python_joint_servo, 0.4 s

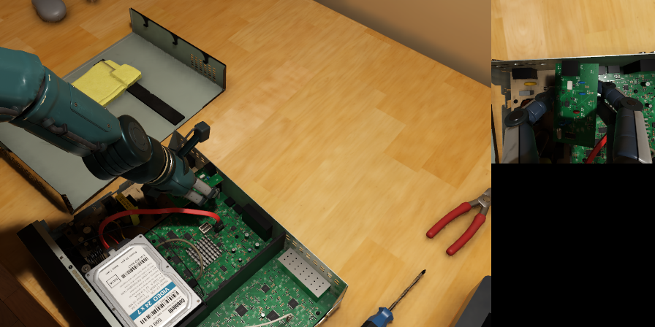R joints -75 95 78 74 107 7 -28, 560 -2 63, 50 -6 -86, -12 -99 0, 29, tips 0 -25 123, 10 23 123, -10 14 123. Torso joints 761. Camera 259 -351 742, 46 38 -81, 65 -76 1
arm.servo_j([-1.308, 1.653, 1.364, 1.296, 1.859, 0.120, -0.487])
arm.gripper.move(0.029)
arm.move_thumb(0.000, -0.025, 0.123)
arm.move_index(0.010, 0.023, 0.123)
arm.move_middle(-0.010, 0.014, 0.123)
torso.move(0.761)

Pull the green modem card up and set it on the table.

arm.servo_j([-1.306, 1.651, 1.364, 1.297, 1.855, 0.119, -0.482])
arm.move_thumb(0.000, -0.024, 0.123)
arm.move_index(0.010, 0.026, 0.123)
